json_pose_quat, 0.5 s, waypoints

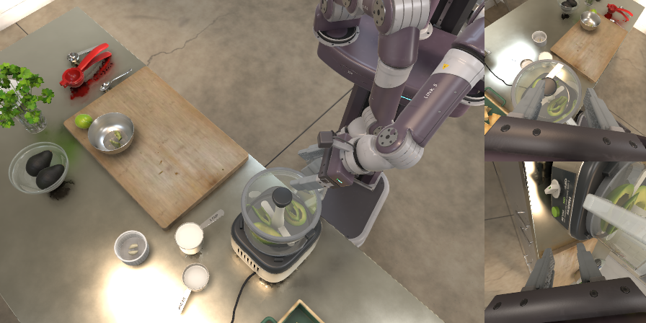R 417 -66 177, 46 -45 -76, 87 7 49, 39. L 543 -50 385, 18 -65 -73, -97 -26 -1, 66. Base. Camera 973 71 1189, -41 -26 -87, -52 85 -1
{"right": {"position": [0.417, -0.066, 0.177], "rotation": [0.344, 0.682, 0.645, 0.013], "gripper": 0.039}, "left": {"position": [0.543, -0.050, 0.385], "rotation": [0.220, 0.738, -0.568, 0.291], "gripper": 0.066}, "base": [0.000, 0.000, 0.000]}

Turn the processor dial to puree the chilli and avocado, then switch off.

{"right": {"position": [0.417, -0.031, 0.115], "rotation": [0.375, 0.342, 0.847, -0.161]}, "left": {"rotation": [0.220, 0.737, -0.569, 0.290]}}
